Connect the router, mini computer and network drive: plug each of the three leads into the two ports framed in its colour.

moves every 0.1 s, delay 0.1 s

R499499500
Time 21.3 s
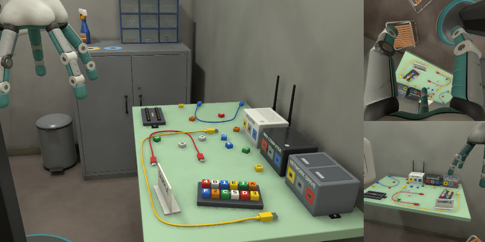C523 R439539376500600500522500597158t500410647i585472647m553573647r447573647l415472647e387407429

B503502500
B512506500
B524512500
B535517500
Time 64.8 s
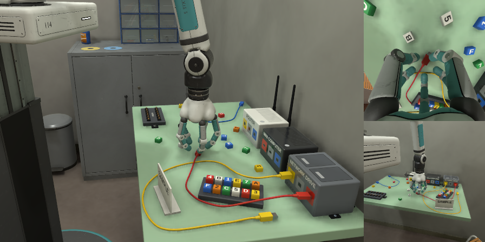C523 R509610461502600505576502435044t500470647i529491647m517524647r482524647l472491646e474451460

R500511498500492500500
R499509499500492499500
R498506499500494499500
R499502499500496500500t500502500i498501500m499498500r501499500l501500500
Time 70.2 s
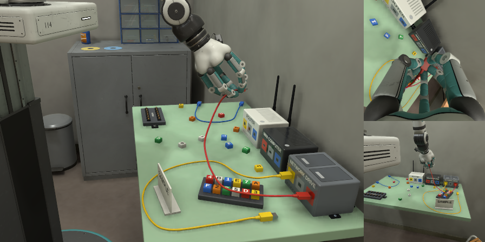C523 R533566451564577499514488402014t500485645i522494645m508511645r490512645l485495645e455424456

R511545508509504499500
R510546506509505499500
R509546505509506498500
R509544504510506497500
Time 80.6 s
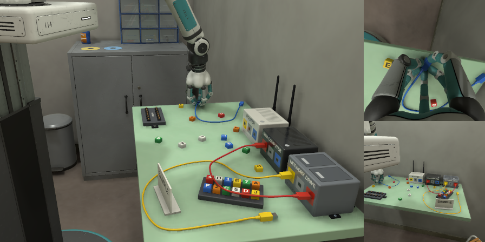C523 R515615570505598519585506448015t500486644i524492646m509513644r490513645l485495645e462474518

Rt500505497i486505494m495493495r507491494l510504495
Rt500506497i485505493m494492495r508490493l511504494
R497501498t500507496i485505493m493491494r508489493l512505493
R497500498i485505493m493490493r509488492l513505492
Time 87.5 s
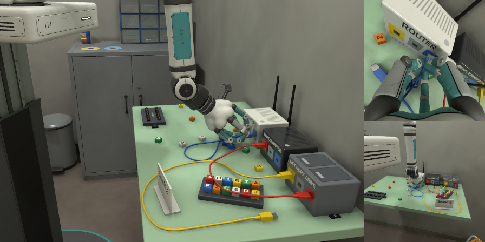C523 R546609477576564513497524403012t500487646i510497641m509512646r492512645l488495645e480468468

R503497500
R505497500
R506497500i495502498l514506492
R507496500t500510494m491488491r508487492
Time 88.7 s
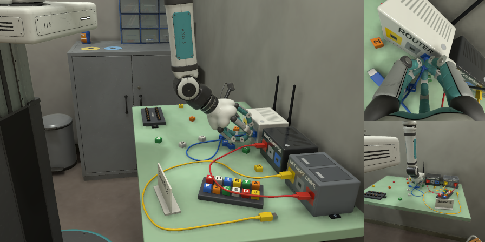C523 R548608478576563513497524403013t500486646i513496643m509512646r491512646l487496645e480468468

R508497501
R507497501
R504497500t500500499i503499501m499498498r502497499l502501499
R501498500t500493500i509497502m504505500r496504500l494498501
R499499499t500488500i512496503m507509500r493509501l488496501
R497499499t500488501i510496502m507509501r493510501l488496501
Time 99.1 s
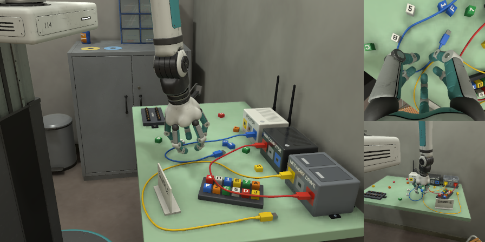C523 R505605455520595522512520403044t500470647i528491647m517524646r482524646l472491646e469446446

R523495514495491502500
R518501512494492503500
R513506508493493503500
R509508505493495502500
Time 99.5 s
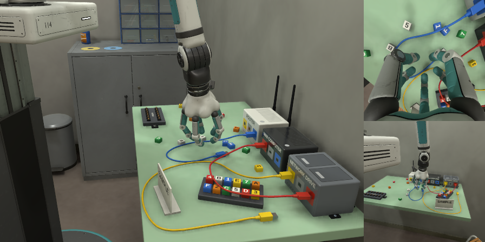C523 R515603461514597518525514404044t500470647i529490647m517524646r482524646l472491646e471446454

R505509503494496501500
R502508501496497501500
R500506500497498501500
R499503500
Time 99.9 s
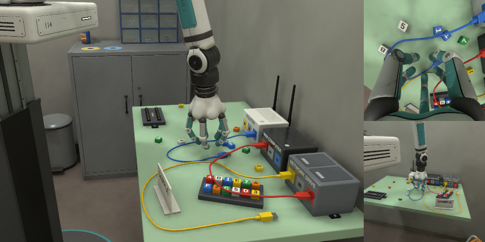C523 R518607463511599510531506405044t500470647i529490647m517524646r482524646l472491646e474450459

hold
hold
hold
hold
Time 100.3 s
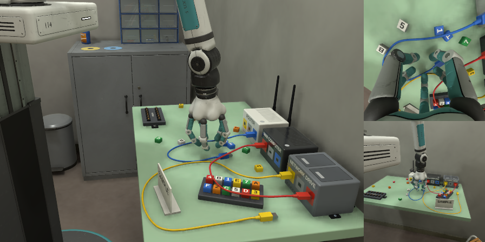C523 R518608463510599508531505405044t500470647i529490647m517524646r482524646l472491646e474451460

hold
hold
R502501499500502500500
R505503499500505500500
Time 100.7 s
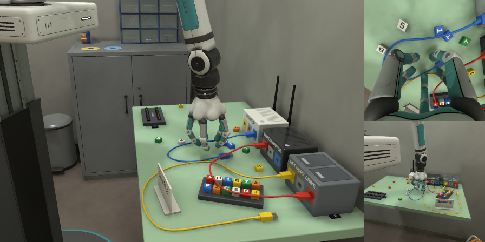C523 R518609463510599508531505405044t500470647i529490647m517524646r482524646l472491646e474451460

R509506499500510500500
R511507498500513500500
R510506495500514500500
R508504492499515500500
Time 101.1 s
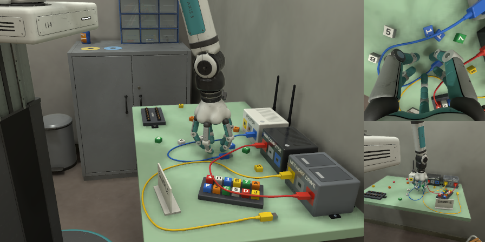C523 R523611463511599507516505401044t500470647i529490647m517524646r482524646l472491646e476455460

R506501490499515500500
R504499489500514500500
R503499491500510500500
R502499494500507500500
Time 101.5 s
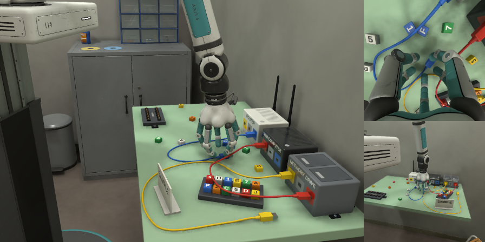C523 R525612459512599503494504400044t500470647i529490647m517524646r482524646l472491646e476457459

R500499497
hold
hold
hold
R499501499
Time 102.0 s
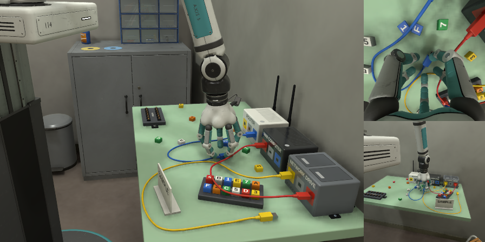C523 R526612458512599503490504401044t500470647i529490647m518524646r482524646l472491646e476457458

R499504499
R499506499500501499500
R499506499
R499504499
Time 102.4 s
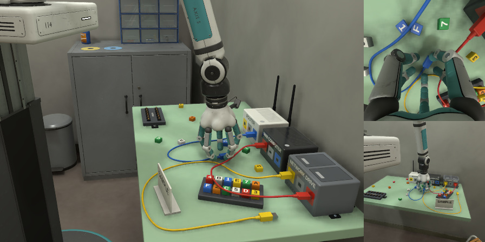C523 R526614457512599503490504401044t500470647i529490647m518524646r482524646l472491646e477459458

Rt500502500r501499500l501500500
R498502500t500506500i500501500m498497500r503496500l504501500
R498502500500500500500t500509500m496494500r505493500l507502500
Rt500510500i501500500m494491500r506491500l510503500
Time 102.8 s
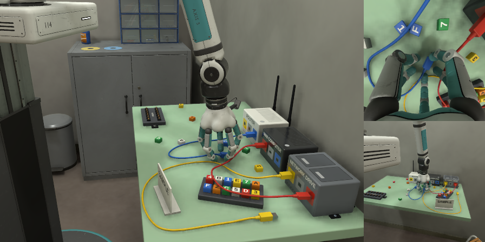C523 R526615458513599503490504401039t500474647i529490646m517523646r484522647l473492646e477459458

R497502499500500500500t500508500i501500501m493491500r507491500l511503500
R498502499500500499500t500506500i501500501m496494500r503496500l505501500
R498502499t500504500i502500501m497496500r504495499l505501500
R498502499501500499500t500502499i498501500m498498499r503496498l503501499
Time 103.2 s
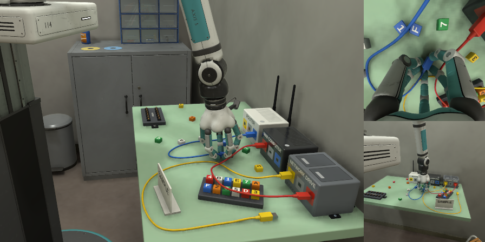C523 R526615457515599502489504401020t500483647i530490646m511515647r489516647l483494647e477459458

R497502500501500499500t500506497i491503498m495493496r507491495l509503496
R497501500501500499500t500510494i484505494m491488491r509487491l514505491
R497501500501500498500t500512493i481506492m490486490r511485489l516506490
R497502499501500498500r510486490
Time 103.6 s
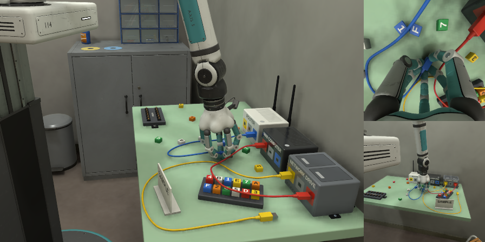C523 R526615458518598504490506401012t500486646i527491645m508512645r492511645l488496645e477459458

R497502499500500498500
hold
hold
hold
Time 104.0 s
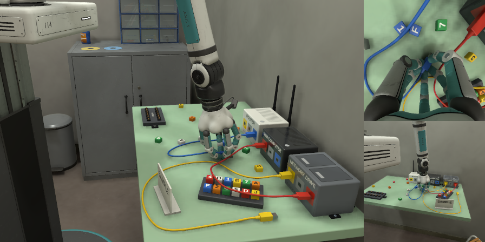C523 R526615457520598504490506401011t500487645i525492644m508512645r492511645l488496644e477459458

hold
hold
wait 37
R497499499
R497496499
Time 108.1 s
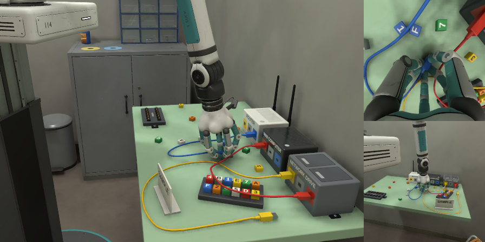C523 R526615457520598504490506401011t500487645i525492644m508512645r492511645l488496644e477459458

R498488500498499499500t500509496i489504496m493489493r508489493l511504494
R499480500497498497500t500507496i492503496m494491494r506492494l508503495
R499479499497498496500
R500481496496499496500t500508496i491503496r506491494l509503495
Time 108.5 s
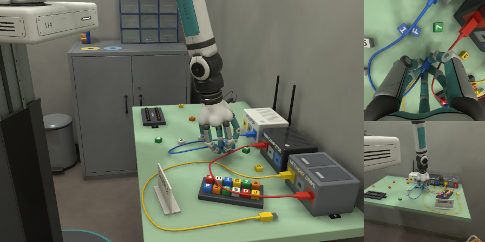C523 R527610458523597501492503400011t500486646i525492645m509512645r493511645l488496645e475454459

R502482496496499495500
R502482496497499495500
R505478490497499492500
R509473482497500488500
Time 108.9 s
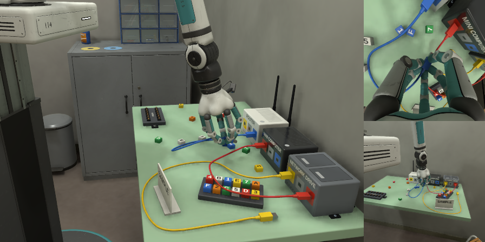C523 R528602456530595496493498400011t500486646i525491645m508512645r493511645l488496645e472448460

R513478474499501486500
R517489470500503486500
R520505469502503487500
R521517472504502487500t500509495i490504496m493490494r507490494l510504494
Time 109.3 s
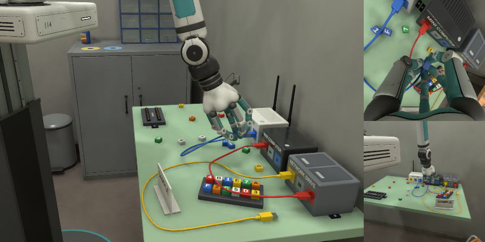C523 R536594445548587494490499401011t500486646i525491645m508512645r493511645l488496645e470444454

R519525478507500488500t500510494i489504495m492489492r508489492l512504493
R518528484509499488500t500511494i487505494m491487491r509487491l513505492
R515525490509499490500t500512493i486505493m490487490r509487490l514505491
R512520495508498492500
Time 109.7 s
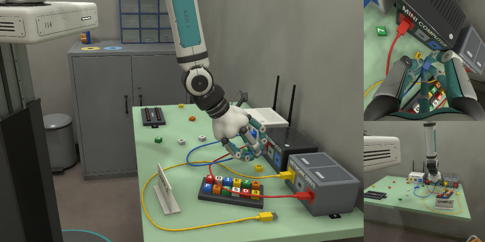C523 R545605436563578503491512401011t500486646i525491645m508512645r493510645l488496645e474458444

R508513498507498494500t500510494i488504494m491488492r508488492l512504493
R503508499505498496500t500511494i487505494m491487491r509488491l513505492
R501503500502499497500t500508496i491503496m494491494r506491494l509503495
hold
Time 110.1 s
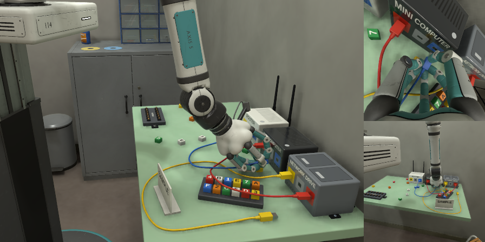C523 R549611436568572512495521402011t500486646i525491645m508512645r493510645l488496645e476468438

R500499500
hold
R499499499501500500500
hold
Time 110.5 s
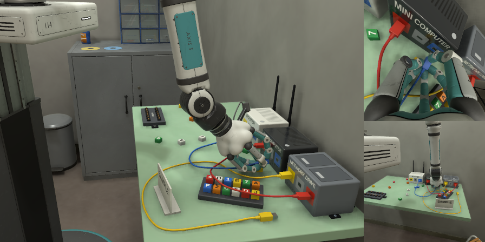C523 R549611436569572512495521402011t500486646i525491645m508511645r493510645l488495645e476469438

hold
R502500500
R505501499501499500500
R506500500
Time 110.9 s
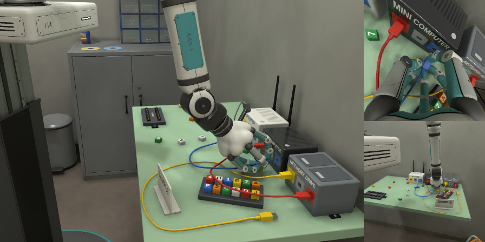C523 R550611436569572512495522403011t500486646i525491645m508511645r493510645l488495645e476469438

R506499500501500500500
R505499501
R504499501
R503499501
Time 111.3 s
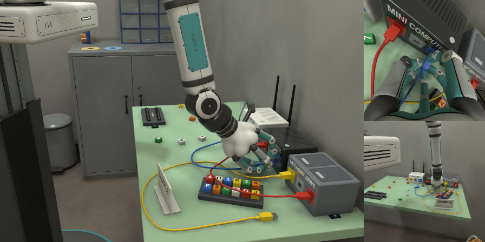C523 R553611436568572514495523403011t500486646i525491645m508511645r493510645l488495645e476470438

R502499500
R501498500500500497500t500510494i489504495m492489492r507490493l511504493
R500496500500500494500t500511494i487505495m491488492r509488492l513505493
R500495500500500493500t500512493i486505493m490487490r510487490l514505491
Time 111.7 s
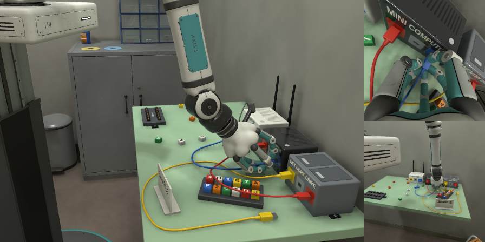C523 R553611437570570514496523403011t500486646i525492645m508512645r492510645l488496645e476471438

R499494499500500493500
R499493499500500493500t500512493i486505492m491486490
R500495499501500493500i491503495
R502496500
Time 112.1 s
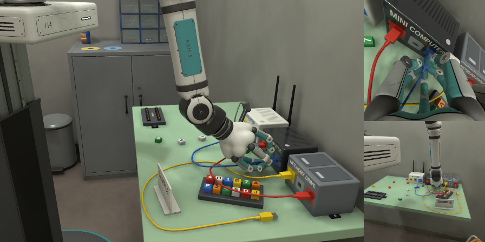C523 R553610437576564514498524403010t500486646i517495641m508512646r493509644l489496644e476472437

R503497500
R505497500
R507496501
R506496501
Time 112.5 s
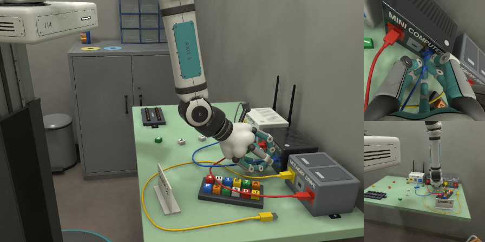C523 R554610437577562514498524403010t500486646i516495640m508512646r493509644l489496644e476473437

R507495501
R509495501
R510495501i496501499
R512494501
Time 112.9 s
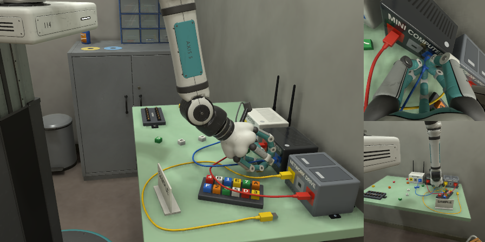C523 R554609437577563514498524403010t500486646i516495640m508512646r493509644l489496644e477473437

R510495501
R510494501
hold
hold
R508495500
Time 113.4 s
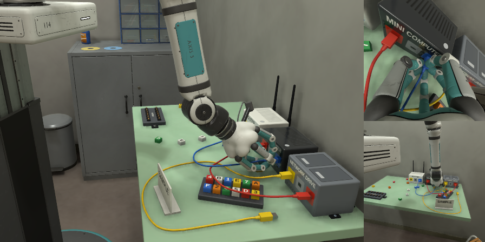C523 R555609437576563514498525403010t500487646i515496640m508512646r492509644l489497644e477473438

R506496500t500509495m493489493r508491494l511503494
R504497500t500503498i499500500m498496498r503497498l504501498
R501498500t500499500i501500500m500501500r499500500l499500500
R499498500
R497498500499500499500t500499500m500500499r500501500l499500500
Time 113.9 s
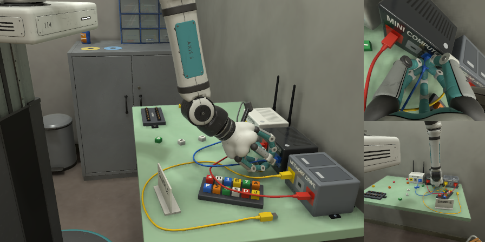C523 R555609437577562514498524403013t500485646i515496640m509513646r492510645l488497644e477473438

R494496499497500501500i502499500m501500499r500501500l499499500
R491492499494499504500t500497500i503499501m502502500r499502500l497499500
R489485499490497508500t500492500i510497503m505506500r495507500l492497501
R487479498486495511500t500488500i516494504m507509500r492512500l486495501
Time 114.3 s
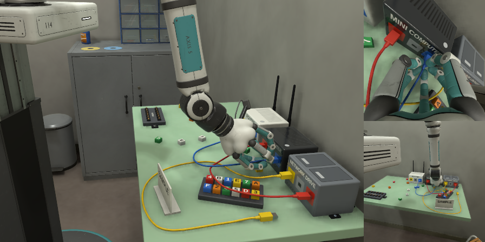C523 R553607437575566511498518402018t500483646i518495641m510515646r490513645l485496644e476470438

R487477495484494513500t500489500i516494504m507508500r491513500l483494501
R486478489483494514500t500493500i512496503r494508501l490496501
R487482479484495515500i506498502m503503501r498503501l497499501
R489487468486496516500r500500501
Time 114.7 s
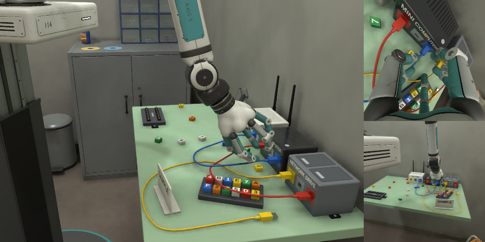C523 R547598433560580499506494400042t500471646i534489645m517523646r482525645l470490646e473455443

R490493458489498517500i500500501
R490496452491499516500i498500500
R491498450494499515500i497501500
R492499451497499514500i497501500
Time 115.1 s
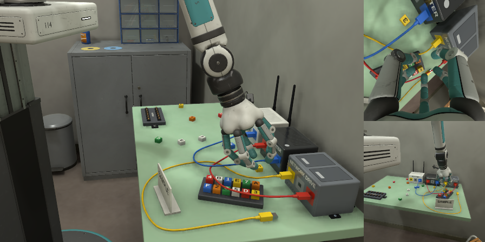C523 R542596414540591487513480403043t500471646i535489646m518524647r482524646l471491646e470450439

R493500450500498513500
R492502450502498513500i497501500
R492508457504496512500
R495513467506494511500i497501500
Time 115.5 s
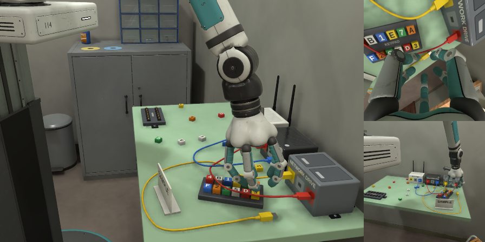C523 R539598393522597489519485403043t500471646i531490646m518524647r482524646l471491646e468455429

R497516479507493510500
R498516488508493507500
R498513494507494504500
R498509498504495502500
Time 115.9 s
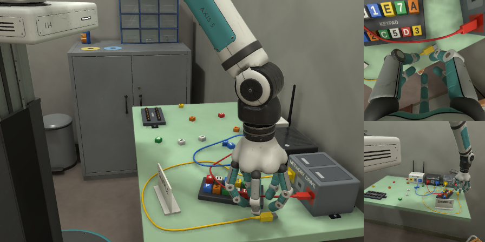C523 R538605385509600502531499405043t500470646i529491646m518524647r482524646l471491646e469469421

R499505500502497501500
hold
R499500500
R499500500500500500500
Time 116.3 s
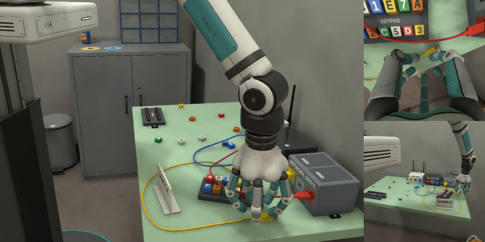C523 R537607385508600505534502406043t500470646i529491646m518524647r482524646l471491646e469474419

hold
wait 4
R499498501
hold
hold
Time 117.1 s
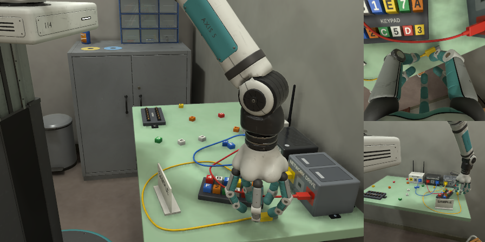C523 R537607385507600505534502406043t500470646i529491646m518524647r482524646l471491646e469474419

hold
R499503500
R499508500
R499512500
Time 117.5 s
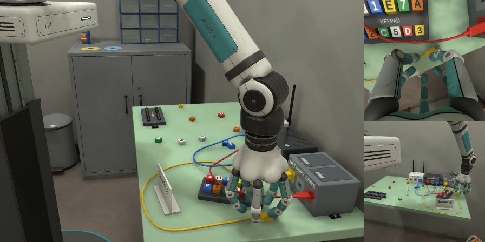C523 R537608385507600505534502406043t500470646i529491646m518524647r482524646l471491646e469475419

R499512500
R498510500
R498507500500500500500
R496504498
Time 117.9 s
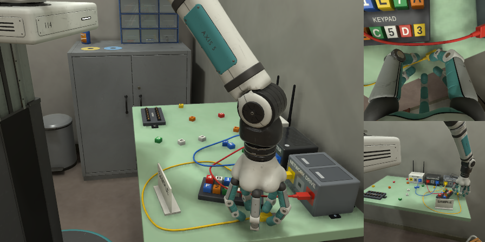C523 R537613385507600505534502406043t500470646i529491646m518524647r482524646l471491646e469479419

R493501496
R490501494i499500501
R488501494
R486501493
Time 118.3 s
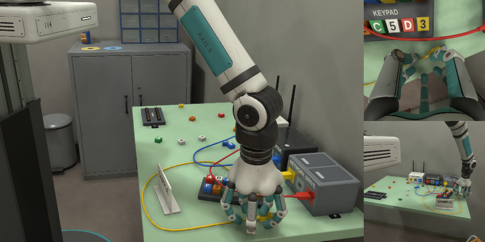C523 R535613383508600505534502406043t500470646i530490646m518524647r482524646l471491646e469479418

R486502493500500501500
R490500494
R493497496
R496494498
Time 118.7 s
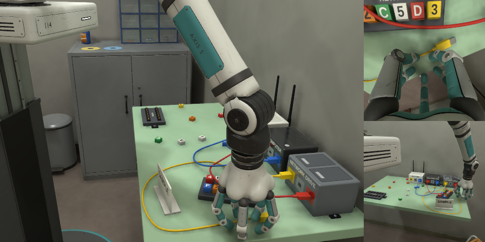C523 R530614380507600506534503406043t500470646i528491647m518524647r482524646l471491646e467478416

R498492499
R499493500500502500500
R499495501500505500500
R500494502500509499500
